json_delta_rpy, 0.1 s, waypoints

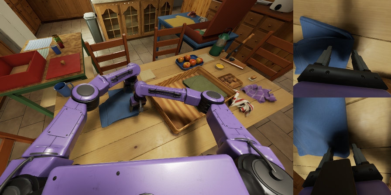R 451 53 36, -7 25 -97, 27 -93 -26, 62. L 628 105 37, -2 27 -96, 29 -92 -26, 62. Base. Camera 122 -5 653, 57 -4 -82, -6 -100 0

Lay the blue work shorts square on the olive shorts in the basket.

{"right": {"position": {"x": 0.3, "y": 0.1, "z": -16.6}, "rotation": {"roll": -0.1, "pitch": -0.1, "yaw": -0.1}}, "left": {"position": {"x": 0.4, "y": -0.1, "z": -16.0}}, "base": {"forward": -0.2, "left": 0.0, "turn_left": 0.0}}
